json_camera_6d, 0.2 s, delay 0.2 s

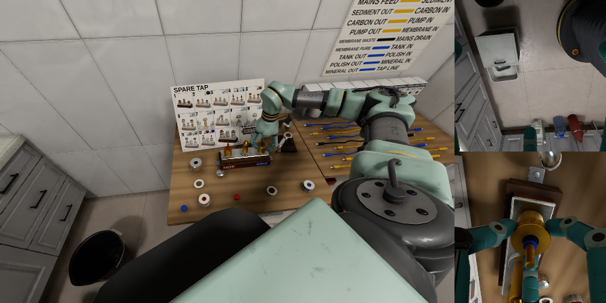R 153 -29 738, -1 64 77, -21 75 -63, 35, tips 0 -25 146, 22 14 146, -21 13 146. L -495 205 235, 0 64 77, 85 -40 34, 142, tips 0 82 147, 71 -41 147, -71 -41 147. Base. Head -32 50. Camera 651, 0 -64 -77
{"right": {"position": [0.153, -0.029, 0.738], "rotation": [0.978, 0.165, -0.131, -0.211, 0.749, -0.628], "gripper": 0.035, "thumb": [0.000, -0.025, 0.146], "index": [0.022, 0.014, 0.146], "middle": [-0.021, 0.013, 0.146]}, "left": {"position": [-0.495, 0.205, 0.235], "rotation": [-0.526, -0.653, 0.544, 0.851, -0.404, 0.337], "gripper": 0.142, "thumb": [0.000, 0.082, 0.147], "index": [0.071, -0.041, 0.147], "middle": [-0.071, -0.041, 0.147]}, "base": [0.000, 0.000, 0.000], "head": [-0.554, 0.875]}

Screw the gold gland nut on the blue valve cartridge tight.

{"right": {"position": [0.153, -0.029, 0.737], "rotation": [0.247, 0.746, -0.619, -0.969, 0.187, -0.162], "gripper": 0.020, "thumb": [0.000, 0.000, 0.133], "index": [-0.010, -0.007, 0.124], "middle": [0.009, -0.006, 0.125]}, "left": {"position": [-0.495, 0.205, 0.235], "rotation": [-0.526, -0.653, 0.544, 0.850, -0.404, 0.337], "gripper": 0.142, "thumb": [0.000, 0.082, 0.147], "index": [0.071, -0.041, 0.147], "middle": [-0.071, -0.041, 0.147]}, "base": [0.000, 0.000, -0.001], "head": [-0.554, 0.874]}
